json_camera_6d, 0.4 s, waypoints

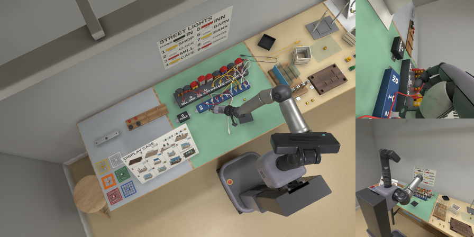R 239 -59 1642, -11 -19 98, -99 -4 -11, 11, tips 15 23 90, 14 56 92, 5 36 62, -8 34 55. Base. Camera 1687, -9 -27 -96
{"arm": {"position": [0.239, -0.059, 1.642], "rotation": [-0.058, 0.981, 0.187, -0.993, -0.037, -0.115], "gripper": 0.011, "thumb": [0.015, 0.023, 0.090], "index": [0.014, 0.056, 0.092], "middle": [0.005, 0.036, 0.062], "ring": [-0.008, 0.034, 0.055]}, "base": [0.000, 0.000, 0.000]}

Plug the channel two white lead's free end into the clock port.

{"arm": {"position": [0.274, -0.018, 1.658], "rotation": [0.029, 0.951, -0.309, -0.999, 0.021, -0.028], "gripper": 0.010, "thumb": [0.015, 0.022, 0.092], "index": [0.014, 0.056, 0.091], "middle": [0.005, 0.037, 0.062], "ring": [-0.008, 0.034, 0.055]}, "base": [0.000, 0.000, 0.000]}
